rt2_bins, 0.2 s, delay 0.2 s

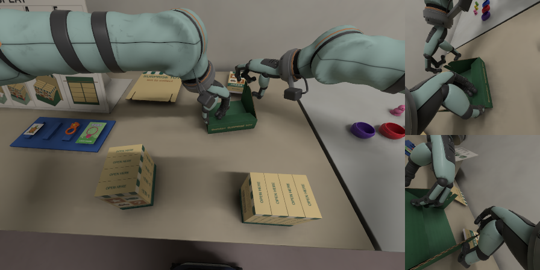R 665 -97 69, 23 25 -94, 65 68 34, 30, tips 13 10 91, 13 68 91, 6 37 63. L 566 -7 49, -10 12 -99, -65 75 16, 28, tips 12 -18 104, 18 -58 105, 3 -60 105. Base. Head 3 29. Camera 297 4 327, 61 4 -80, 4 -100 -2

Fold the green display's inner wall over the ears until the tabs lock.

0 128 128 128 128 128 128 161 128 129 128 128 128 128 128 128 128 127 126 127 126 126 157 163 128 127 128 128 128 128 128 129 128 128 128 128 128 128
